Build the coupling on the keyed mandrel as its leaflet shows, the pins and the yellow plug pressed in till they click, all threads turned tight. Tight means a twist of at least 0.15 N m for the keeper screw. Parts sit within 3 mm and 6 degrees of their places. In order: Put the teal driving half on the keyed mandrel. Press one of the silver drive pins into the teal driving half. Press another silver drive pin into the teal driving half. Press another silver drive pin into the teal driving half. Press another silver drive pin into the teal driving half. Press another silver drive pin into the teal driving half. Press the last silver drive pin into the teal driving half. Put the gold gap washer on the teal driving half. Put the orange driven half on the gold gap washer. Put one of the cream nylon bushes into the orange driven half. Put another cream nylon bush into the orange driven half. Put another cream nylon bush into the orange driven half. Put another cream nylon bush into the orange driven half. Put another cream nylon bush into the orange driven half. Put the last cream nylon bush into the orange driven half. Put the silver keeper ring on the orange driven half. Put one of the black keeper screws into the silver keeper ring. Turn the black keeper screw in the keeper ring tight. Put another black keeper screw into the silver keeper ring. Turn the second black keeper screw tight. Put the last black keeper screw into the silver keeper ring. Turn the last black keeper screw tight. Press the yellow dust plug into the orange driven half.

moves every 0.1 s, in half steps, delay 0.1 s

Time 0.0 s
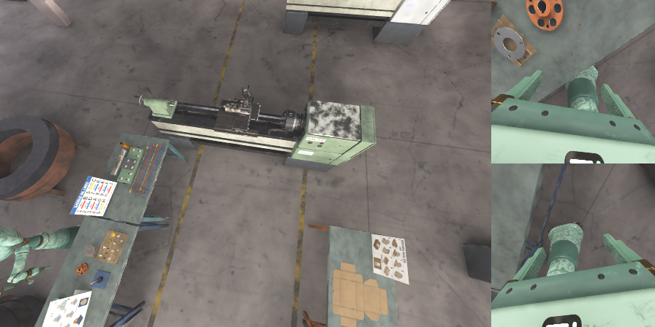C572 R000946086500600500413500451110e000858084 L000953129501600500413501451110e000903196

hold
L502498499
L505494491497502497500
L511484478495504494500e519498492
L519474463492506491500e534494488
L526464450490510488500e547490482
L534456441487512485500e559486477
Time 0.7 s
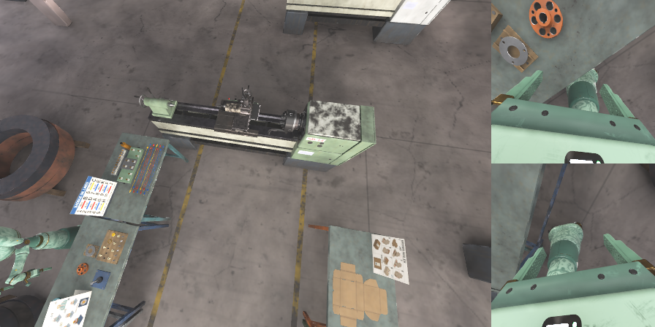C572 R000946086500600500413500451110e000858084 L000949124505600497412503453110e000903194

L542448434486514480500e571480473
L548440432485514479500e581472469
L554434434486514477500e591462469
L564432439488514473500e598450471
L577432449491512471500e605438473
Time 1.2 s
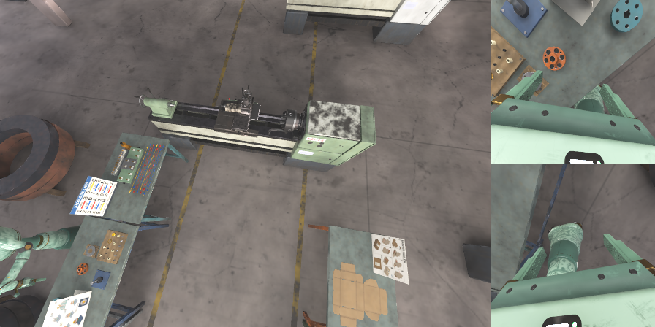C572 R000946086500600500413500451110e000858084 L006933105524595483408517464110e000893184

L592430463493508470500e608424480
L610428479496502470500e609412487
L628420495496496470500e606398496
L641410513497486471500e599390506
L648392531495476475500e588384515
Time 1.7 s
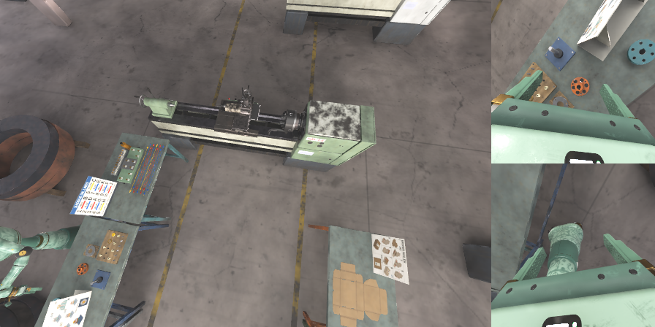C572 R000946086500600500413500451110e000858084 L031916098548585478414539466110e015875181

L646378548492466478500e576382526
R498498501 L636366561489460481500e562382534
L625358576484454484500e551386543
L611356590480452488500e542392554
L598362603478450489500e531400560
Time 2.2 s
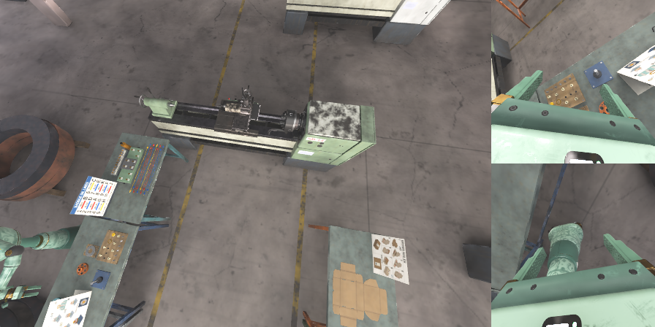C572 R000946086500600500413500451110e000858084 L069883112569572490439550438110e034843189

Re500498500 L586374613478448492500e521410566
L571388620475448495500e513424572
L557406622475448498500e506436576
L544422622476450502500e500448575
L533438618475454505500e498464572
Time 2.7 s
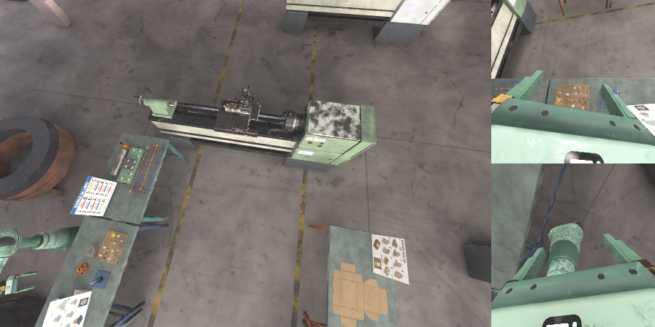C572 R000946086500600500413500451110e000858084 L091852143573568509479534408110e040821209

L523456609474458506500e495476572
L514470598477462506500e492486566
L506480586478466508500e492490553
L500490572481470508500e493498545
L497496559484474508500e494504536
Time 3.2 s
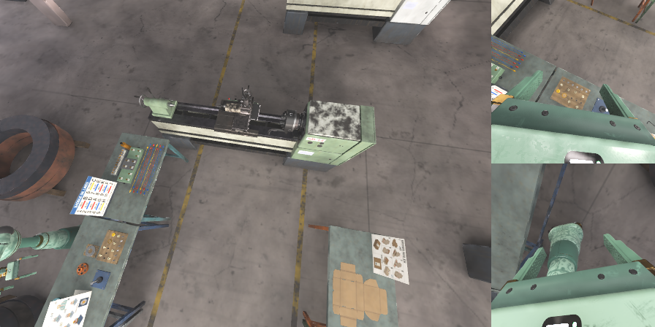C572 R000946086500600500413500451110e000858084 L096841171563575518515511402110e038815228

L497500547486480509500e493502532
L497502537489484506500
L496502527493488504500
L497500515495492504500
L498500507
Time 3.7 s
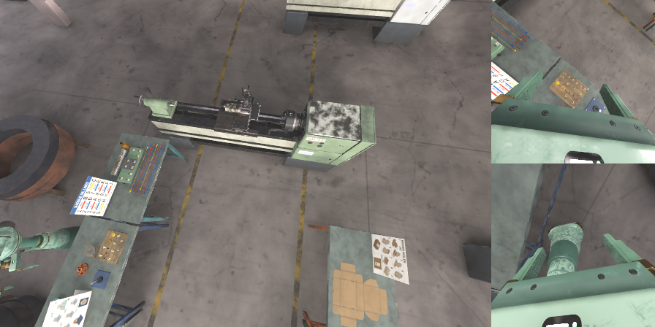C572 R000946086500600500413500451110e000858084 L095841183555581519532501405110e037816236

hold
hold
hold
R500496500
R506480495497498497500
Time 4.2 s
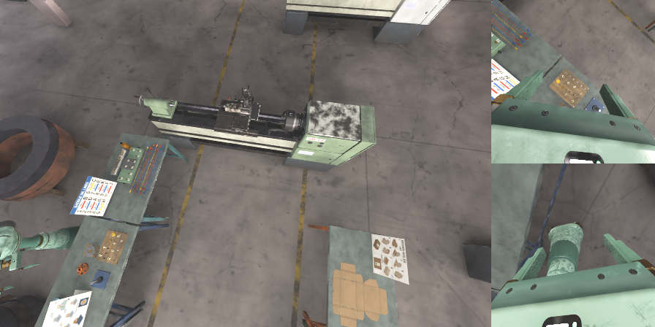C572 R000946086500600500413500451110e000858084 L095841184554582519533500406110e037816236

R514458486495496494500
R522434476492496494500
R528416471490494491500
R532406466488494489500
R533404465488492489500
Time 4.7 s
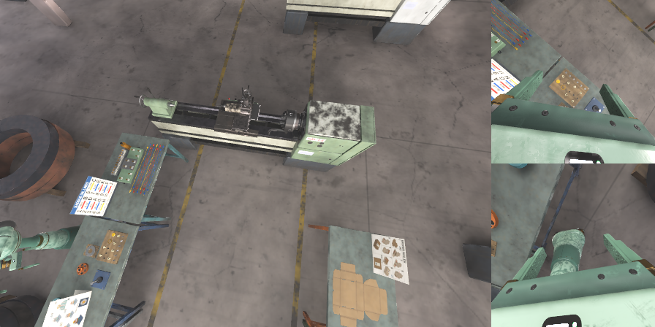C572 R000930081507600493415502448110e000851081 L095841184554582519533500406110e037816236

R534402466487492490500
R532402466487494490500
R533402465490494491500
R533402465488492489500
R533402465487492490500
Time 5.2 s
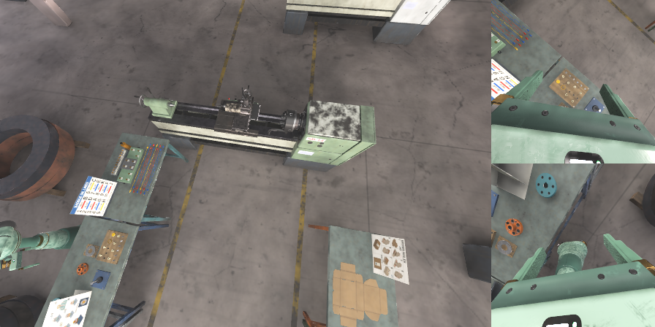C572 R000904071517597483419504442110e000837078 L095841184554582519533500406110e037816236

R532402466487494490500e510460497
R533402465487494490500e509460498
R533402465487494490500e507460499
R534400466485494492500
R533402468485494492500
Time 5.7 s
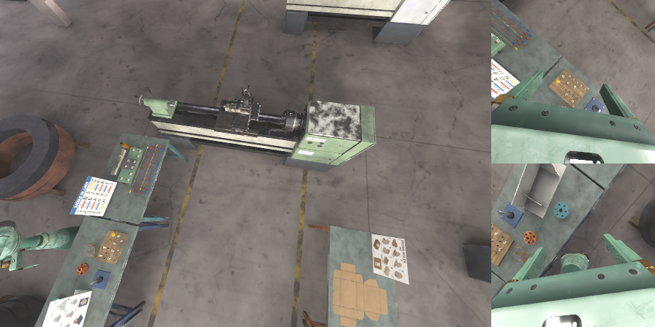C572 R000877062527592472423504436110e000825077 L095841184554582519533500406110e037816236

R533400465487494490500
R532400466487492490500
R533402468485492492500
R531408469485494492500
R524426475488496492500
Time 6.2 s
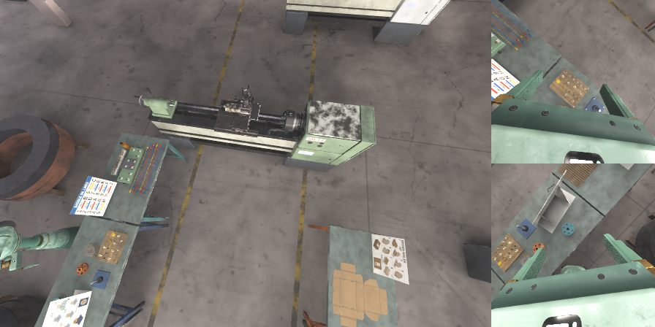C572 R000851053537585463428501431110e000814078 L095841184554582519533500406110e037816236

R516446482492498494500
R508470491
R503490497497500500500
hold
hold
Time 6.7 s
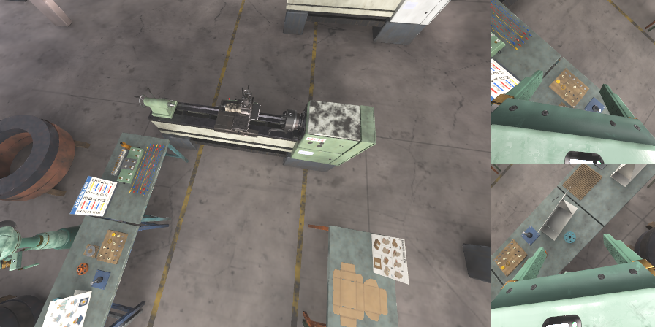C572 R000841049540582459429500430110e000809079 L095841184554582519533500406110e037816236

hold
B497501505
B491502515
B484503526
B478504536
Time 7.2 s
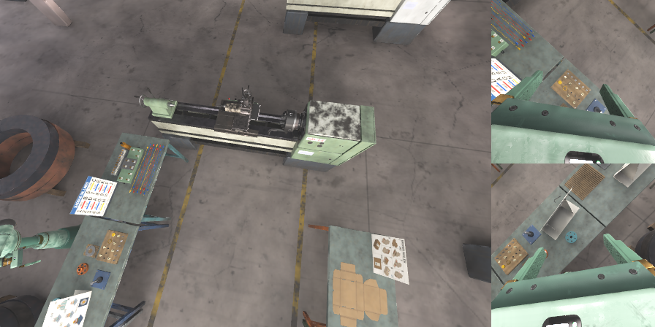C572 R000842052541582460431500428110e000809080 L095841191553582521536501407110e035816240

B473505546
B467505555
R497498503 B462506563
L496496501 B459507569
B456507574
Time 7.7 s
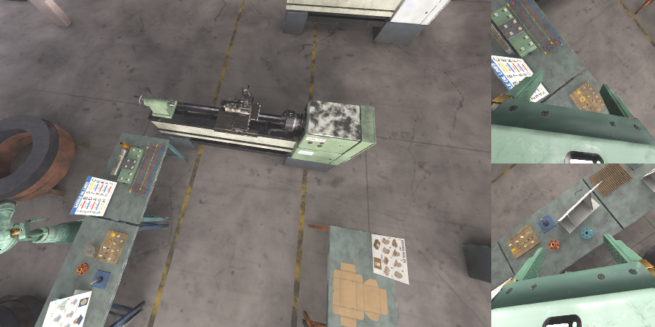C572 R000841080548582469446500416110e000809088 L084841245548582531554500416110e018816278

B453507577
B452507579
B452507580
B452507579
B454507576
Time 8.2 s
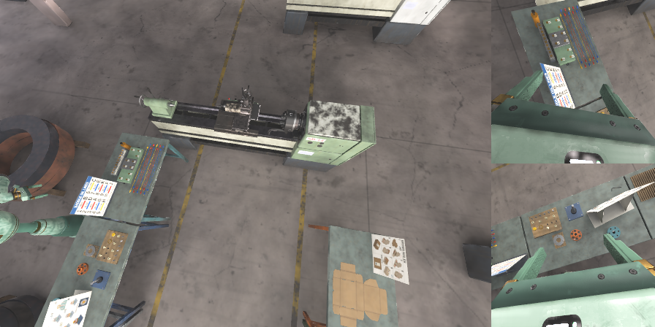C572 R000841128555582484473499404110e000809105 L049841317537582543576500435110e000816328

B457507572
B460506567
B464506559
B469505551
B475505542
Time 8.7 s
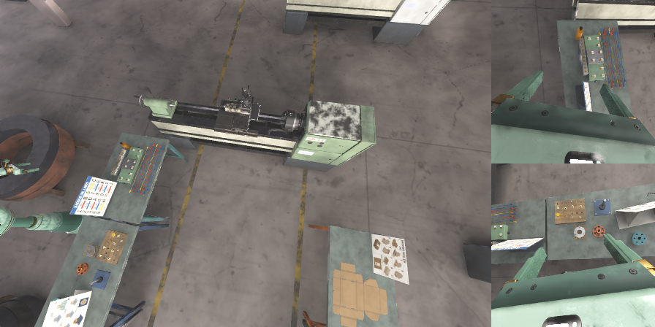C572 R000841170557582498498499400110e000809125 L004841368525582551590500455110e000816362

B481504532
B487503521
B494501511
hold
hold
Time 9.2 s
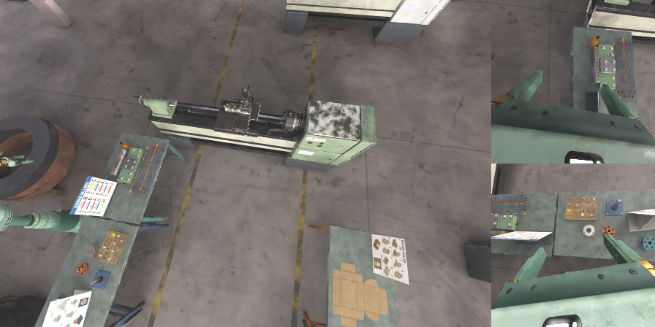C572 R000841185557582503506499400110e000809134 L000841384521582553593500464110e000816373

hold
hold
hold
hold
B500501500
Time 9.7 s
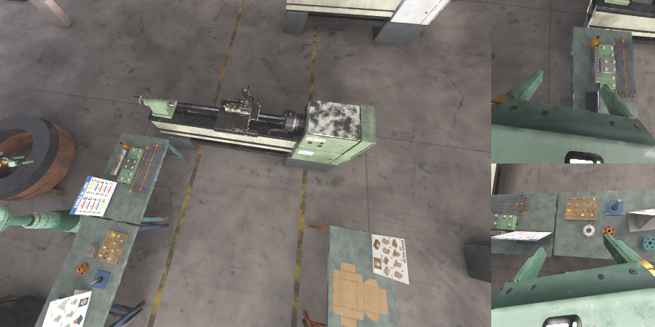C572 R000841185557582503506500400110e000809134 L000841383521582553593500464110e000816373

B500503500
B500505500
B500507500
B500510500
B499512500
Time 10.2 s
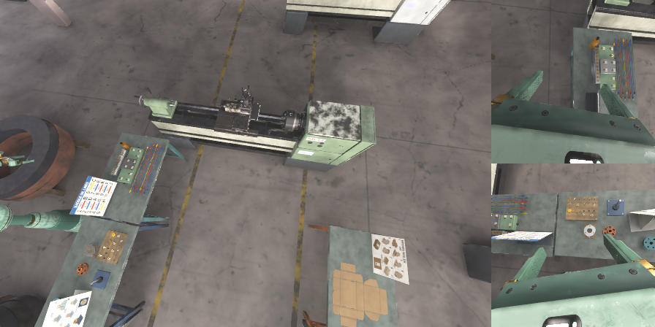C572 R000841188557582503506500400110e000809137 L000841386521582554593500464110e000816376

B499513500
B500515500
B500517500
B499519500
B499521501
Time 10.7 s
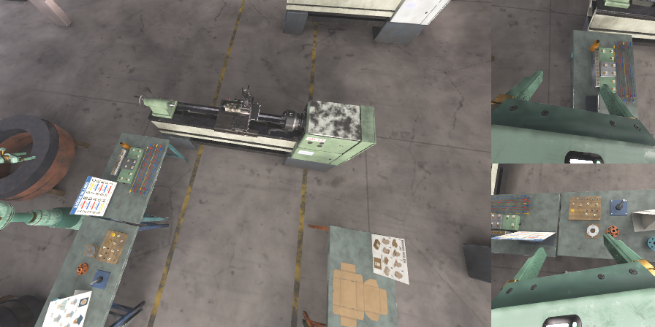C572 R000841195557582503506500400110e000809144 L000841393521582554593500464110e000816382

B500523501
B500525500
B499527500
B499528500
B499529500
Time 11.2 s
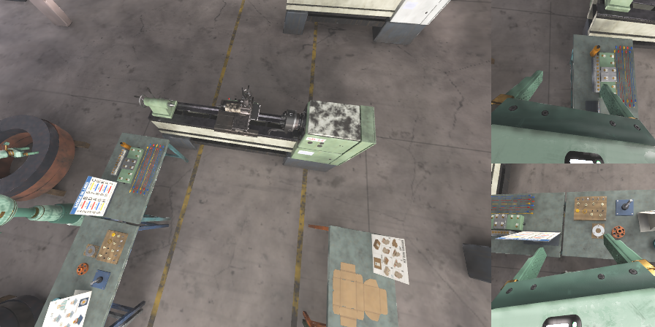C572 R000841210557582503507500400110e000809159 L000841408521582553593500464110e000816398

B499531500
B499533500
B499535501
B499536501
B499538500
